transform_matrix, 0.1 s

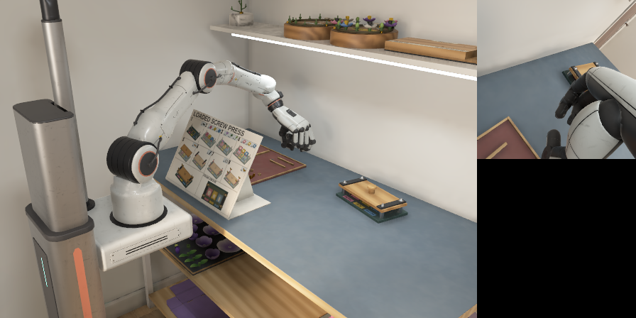R 802 72 95, 1 -4 -100, 34 -94 4, 11, tips 25 44 155, 25 90 156, 9 62 105, -14 57 94, -31 56 85. Base. Camera -478 -1168 799, 57 72 -38, 78 -62 -1
matrix: 0.941 0.338 0.013 0.802 0.338 -0.940 -0.036 0.072 0.000 0.039 -0.999 0.095; gripper: 0.011; thumb: 0.025 0.044 0.155; index: 0.025 0.090 0.156; middle: 0.009 0.062 0.105; ring: -0.014 0.057 0.094; little: -0.031 0.056 0.085
base: 0.000 0.000 0.000

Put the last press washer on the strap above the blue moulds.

matrix: 0.923 0.385 0.014 0.806 0.385 -0.923 -0.029 0.125 0.002 0.032 -0.999 0.093; ring: -0.014 0.057 0.093; little: -0.030 0.056 0.085
